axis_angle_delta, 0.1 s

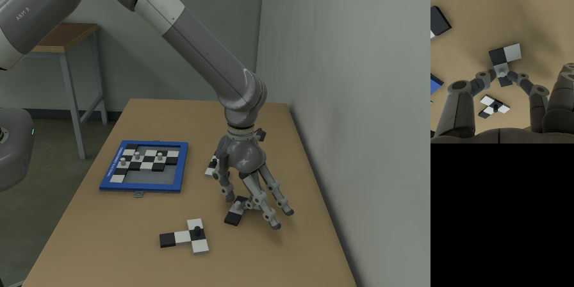R 627 -200 41, 2 -3 -100, 50 -86 3, 22, tips 0 -25 176, 30 122 160, 0 21 178, -30 124 157. Base. Camera 344 -804 588, 29 81 -51, 94 -33 3

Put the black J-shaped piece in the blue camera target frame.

position: 0.0 0.0 -0.5; rotation: -0.25 -0.97 0.04 0.2; gripper: 1.4; thumb: 0.0 0.4 0.0; index: 0.0 0.4 -0.4; middle: 0.0 -0.5 0.0; ring: 0.0 0.0 0.0
base: 0.0 0.0 0.0
